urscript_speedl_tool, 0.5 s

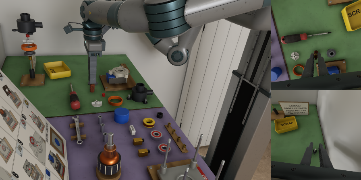R -172 378 1177, -64 77 -3, -5 0 100, 22. L -128 427 836, 0 100 0, -30 0 95, 13. Base. Camera 484, 5 48 88, 100 -10 0

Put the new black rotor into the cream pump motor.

speedl(in_tool([-0.031, 0.003, 0.038, 0.00, 0.00, 0.00]), a=5) # right
rq_move(212) # right
speedl(in_tool([0.000, 0.000, 0.000, 0.00, 0.00, 0.00]), a=5) # left
rq_move(255) # left
set_base([0.000, 0.000, 0.000])
